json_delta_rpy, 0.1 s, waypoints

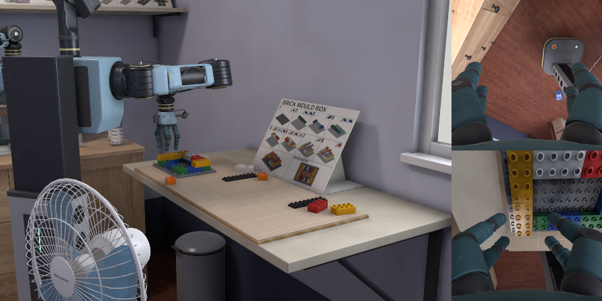R 426 -150 95, -1 -1 -100, -65 -76 1, 52, tips 19 -34 131, 19 34 131, -19 34 131, -19 -33 131. L 286 421 298, 0 0 -100, 0 -100 0, 112, tips 19 66 131, 19 -66 131, -19 -66 131, -19 66 131. Base. Camera -1367 -996 510, 92 31 -22, 32 -95 -1

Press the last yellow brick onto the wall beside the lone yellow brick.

{"right": {"position": {"x": -6.6, "y": -22.8, "z": 37.5}, "rotation": {"roll": -0.1, "pitch": 0.3, "yaw": 0.1}, "grip": 0.47, "thumb": {"thumb_x": 0.0, "thumb_y": -1.0, "thumb_z": 0.1}, "index": {"index_x": 0.0, "index_y": 1.2, "index_z": 0.0}, "middle": {"middle_x": 0.0, "middle_y": 0.1, "middle_z": -0.1}, "ring": {"ring_x": 0.0, "ring_y": -1.2, "ring_z": -0.1}}, "left": {"position": {"x": -0.1, "y": -0.1, "z": -0.2}, "rotation": {"roll": 0.1, "pitch": 0.0, "yaw": 0.1}}, "base": {"forward": -0.1, "left": 0.0, "turn_left": 0.0}}
